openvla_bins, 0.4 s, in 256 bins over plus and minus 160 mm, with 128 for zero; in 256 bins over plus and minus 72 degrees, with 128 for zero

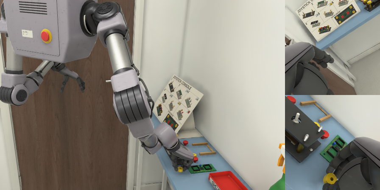R 164 318 1059, -7 94 35, 92 -8 38, 17, tips 15 31 124, 22 63 125, 5 63 125, -12 43 56, -28 41 51. L -400 -26 1379, -6 94 34, -94 7 -34, 96, tips 15 12 123, 26 -105 124, 5 -106 125, -16 -106 122, -40 -102 103. Base. Camera 1484, 6 -94 -34

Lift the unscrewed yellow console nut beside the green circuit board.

136 144 131 127 140 132 5 128 128 128 128 128 128 128 128 128 128 128 128 128 128 128 128 128 128 128 128 128 255 128 128 128 128 128 128 128 128 128 128 128 128 128 128 128 128 128 128
